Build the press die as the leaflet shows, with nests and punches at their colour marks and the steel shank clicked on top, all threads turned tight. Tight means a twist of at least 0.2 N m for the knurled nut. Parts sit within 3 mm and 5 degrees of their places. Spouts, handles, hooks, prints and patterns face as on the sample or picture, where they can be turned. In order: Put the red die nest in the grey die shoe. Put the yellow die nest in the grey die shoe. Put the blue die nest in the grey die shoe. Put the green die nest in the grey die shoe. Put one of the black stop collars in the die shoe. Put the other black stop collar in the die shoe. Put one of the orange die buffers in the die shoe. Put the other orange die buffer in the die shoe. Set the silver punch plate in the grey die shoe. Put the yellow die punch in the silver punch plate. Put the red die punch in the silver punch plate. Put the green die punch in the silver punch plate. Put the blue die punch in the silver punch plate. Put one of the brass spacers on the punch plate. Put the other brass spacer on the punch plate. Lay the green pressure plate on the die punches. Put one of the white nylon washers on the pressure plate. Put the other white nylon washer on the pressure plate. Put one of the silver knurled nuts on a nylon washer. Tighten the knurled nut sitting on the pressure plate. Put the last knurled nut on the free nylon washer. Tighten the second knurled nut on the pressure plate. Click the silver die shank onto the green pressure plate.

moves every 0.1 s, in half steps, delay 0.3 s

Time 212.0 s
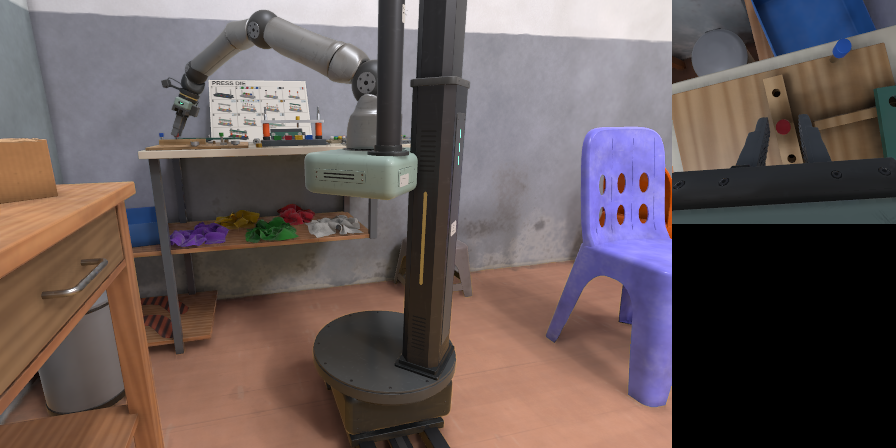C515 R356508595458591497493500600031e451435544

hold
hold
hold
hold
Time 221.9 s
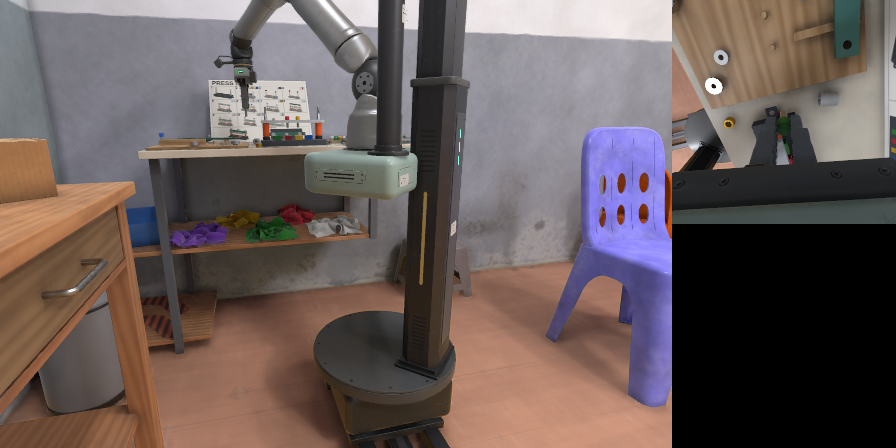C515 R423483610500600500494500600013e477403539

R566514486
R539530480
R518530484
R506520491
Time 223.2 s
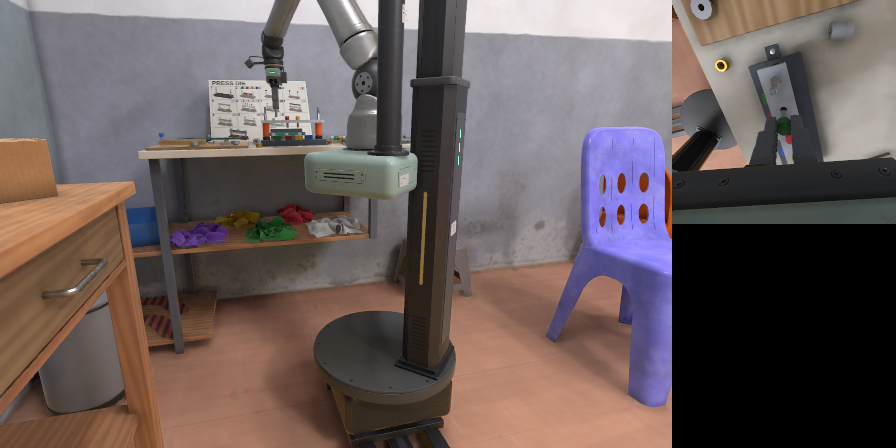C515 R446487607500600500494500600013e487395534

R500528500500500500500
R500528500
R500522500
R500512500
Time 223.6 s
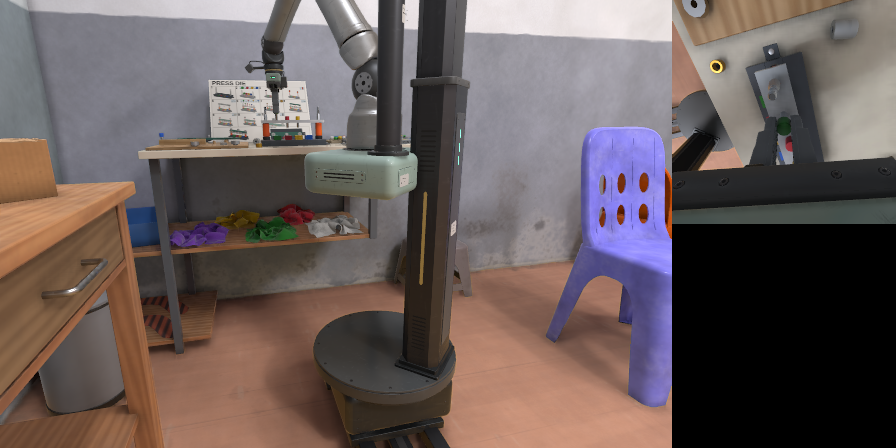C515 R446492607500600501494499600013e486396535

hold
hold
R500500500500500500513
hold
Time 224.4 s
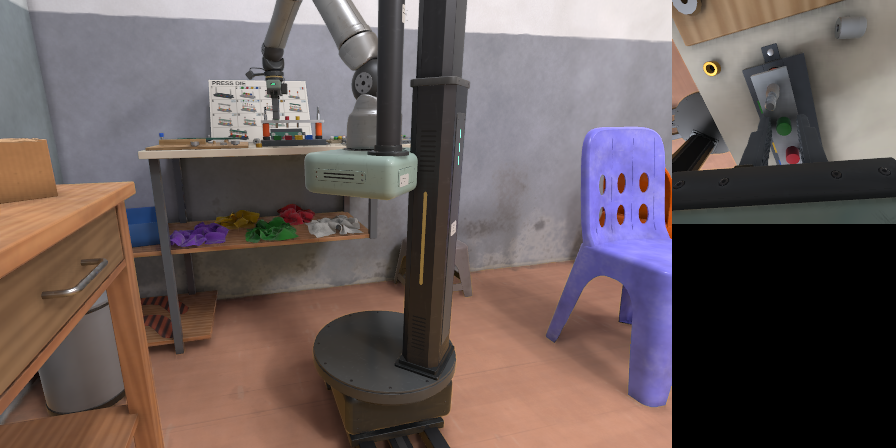C515 R446496607500600501494499600026e485397535

R499468501500500503500
R496448501500500506500
R482432499500502511500
R455424501499504518500
R429434501499504521504
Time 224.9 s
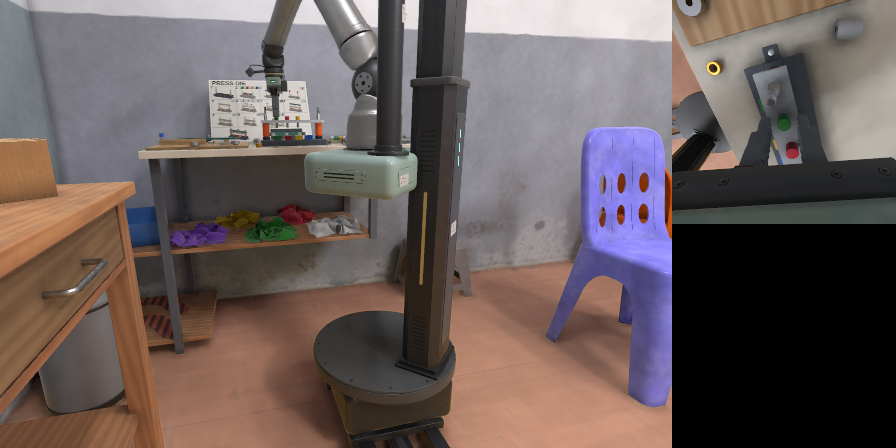C515 R445490607498600501494499600026e487395534

R408462502500504523500
R394490503500504523500
R391508506500504523500
R391518506500504523500e469528526
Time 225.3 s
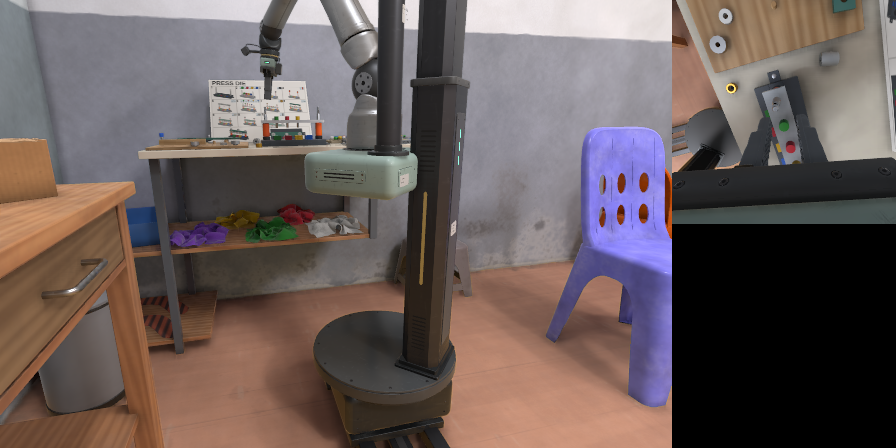C515 R433475607485599501496498600030e488394533

R391524503500504523500
R393526504502504524500
R391526503502504524500
R393524504500504523500
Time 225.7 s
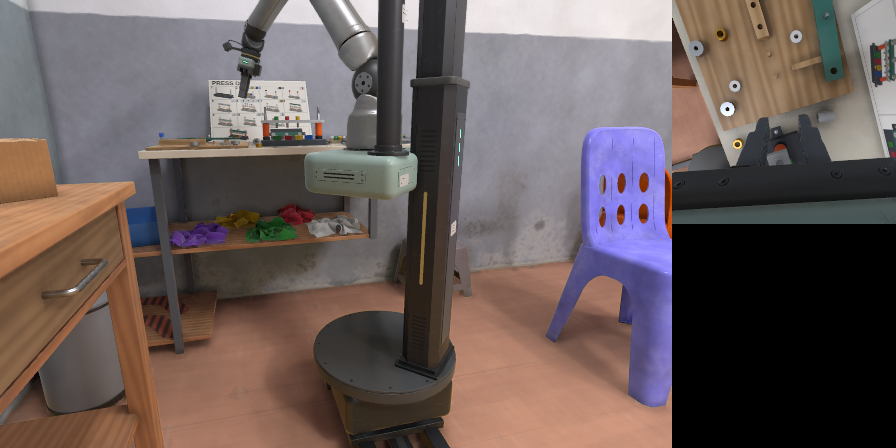C515 R409477608468595502500498600030e480401538

R393526504500504523500
R393526504502504524500
R394524505502504524500
R395524504502504524500
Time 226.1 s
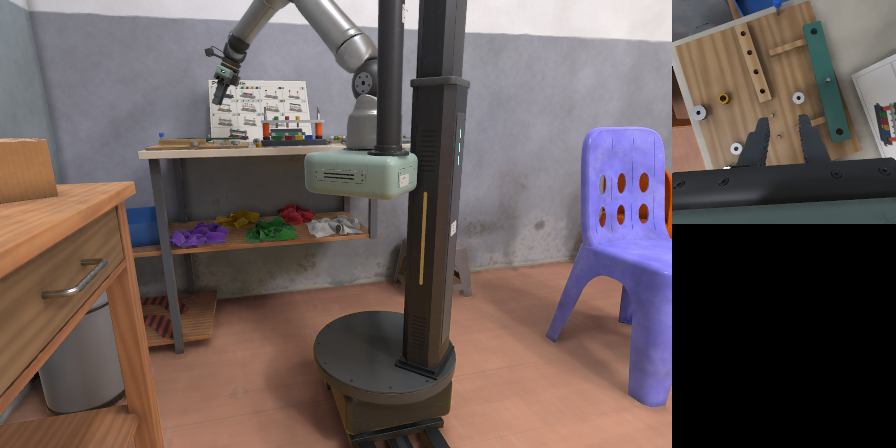C515 R385483609453588503503498600030e471410544

R395526504502504524500
R394530503500504523500
R395534504500504523500
R408536502502504521500
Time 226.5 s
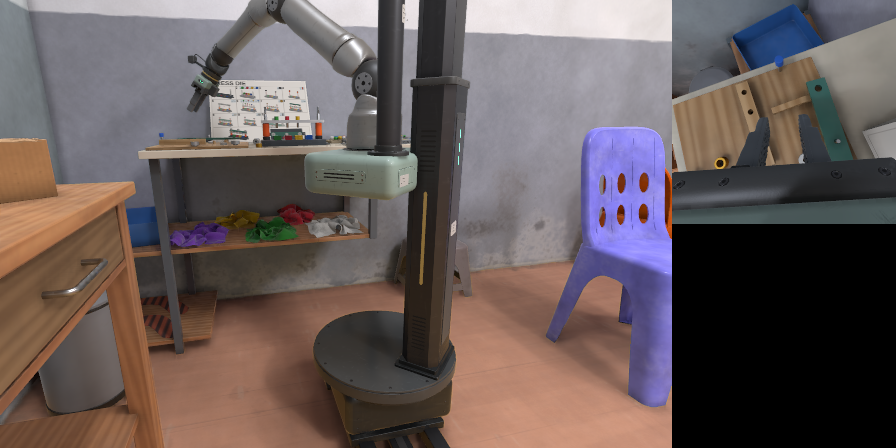C515 R361488610438578505506499600030e462423549

R428538502502504518500
R451534502502502516500
R475528503502502510500
R492516503
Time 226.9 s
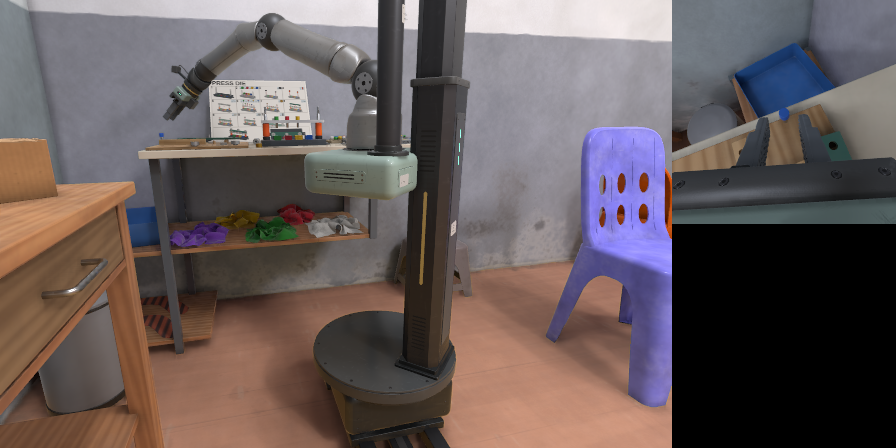C515 R340495610427568507509500600030e453441552

R497506500500500503500
hold
hold
hold
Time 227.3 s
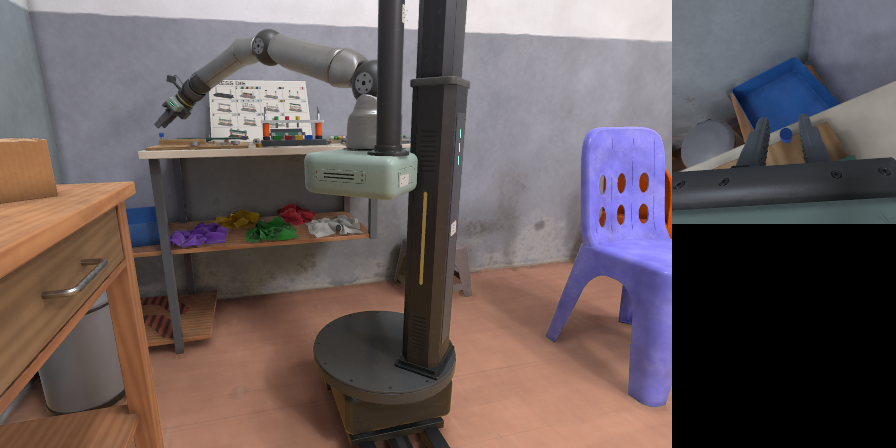C515 R335500611423563508511500599030e452445554

hold
R500506500
R500514500
R500524500
R500530500
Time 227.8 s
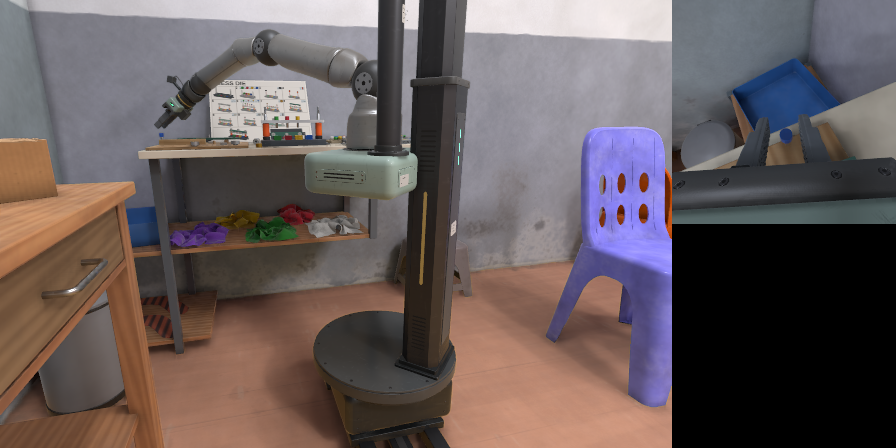C515 R335500611423563508510500599030e452445554

R500528503
R501518501
R500508500
hold
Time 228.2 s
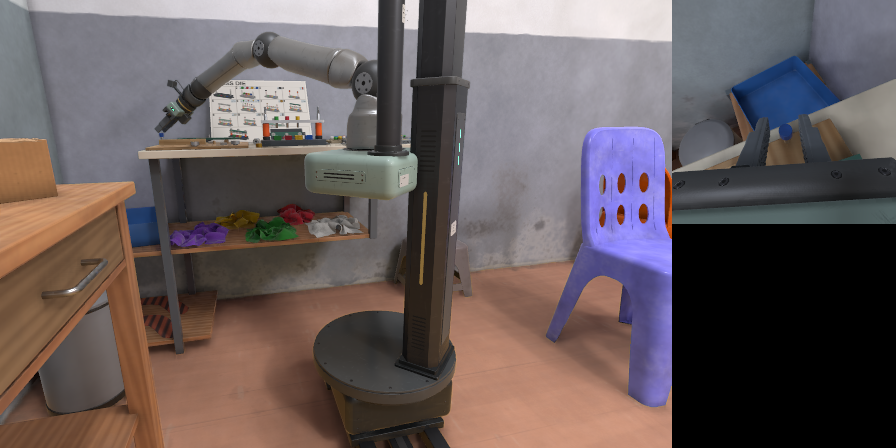C515 R335506611423563508510500599030e452448555

hold
R500498500500500500469
hold
R500500500
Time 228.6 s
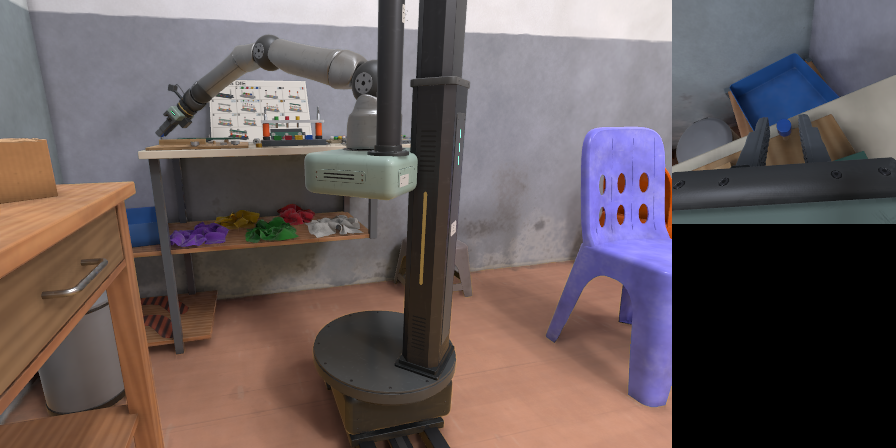C515 R335508611423563508510500599030e452448555

hold
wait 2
R500490500
R506478500
R523466500500498500500
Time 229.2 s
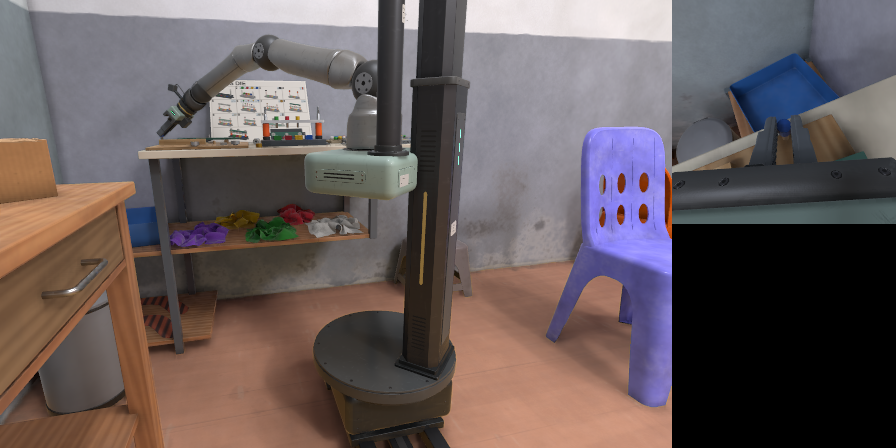C515 R335507611423563508510500599014e452448555

R544458501499496499500
R569458503499494499500
R589464503500492500500
R600468503500492500500
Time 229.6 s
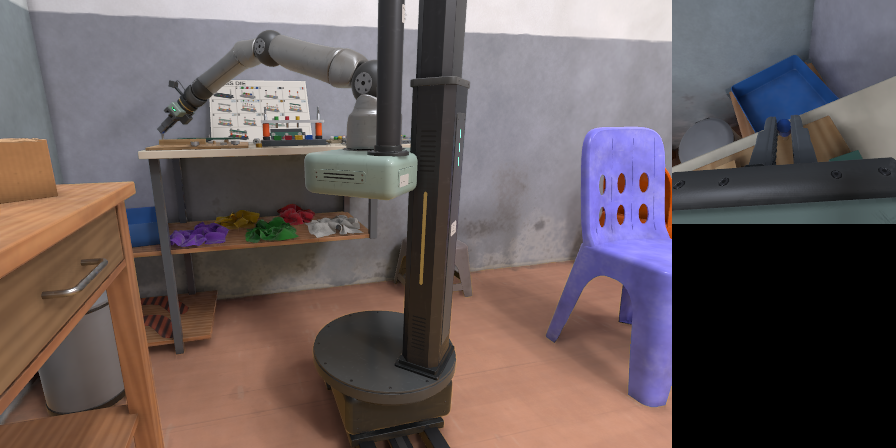C515 R339502611423563507509500600014e456439555

R603474500499492499500
R603478500499492499500
R605480502500492500500
R605480502500492500500
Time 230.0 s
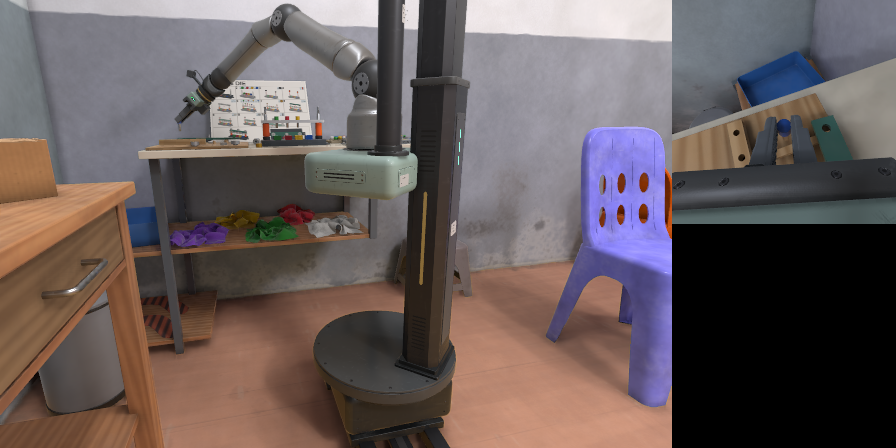C515 R358494612422563504504500600014e472421559

R603480503499492499500
R603480503499492499500
R605480504500492500500
R605480504500492500500
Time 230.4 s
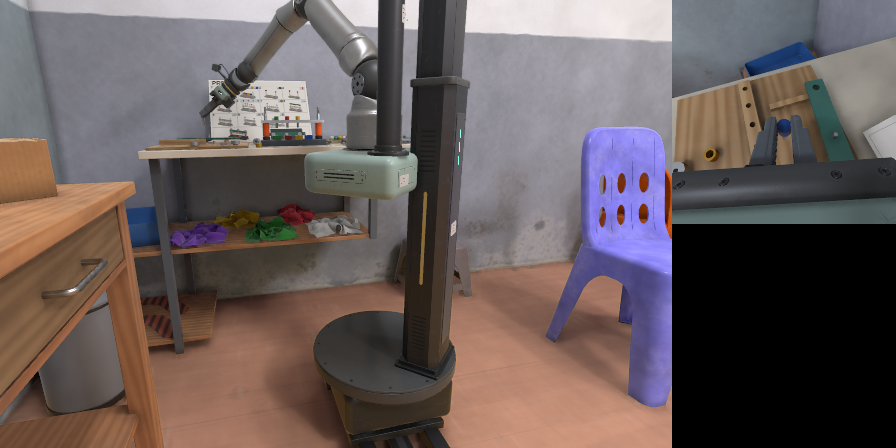C515 R382489612422563500499500600014e489409559

R603480503497492500500
R606480503499492499500
R606480503500492500500
R606480503500492500500e552478484
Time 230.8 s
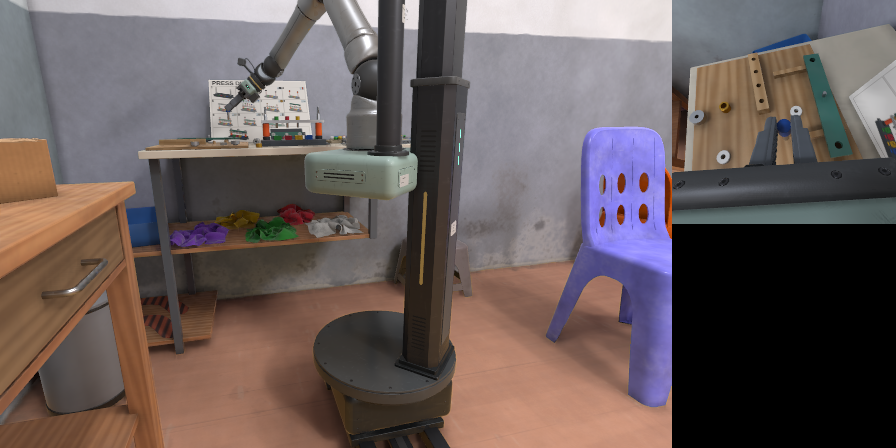C515 R405485612422563495493500600014e503401556

R605480504499492499500e549480484
R605480504499492499500
R605480504500492500500
R605482504499492501500
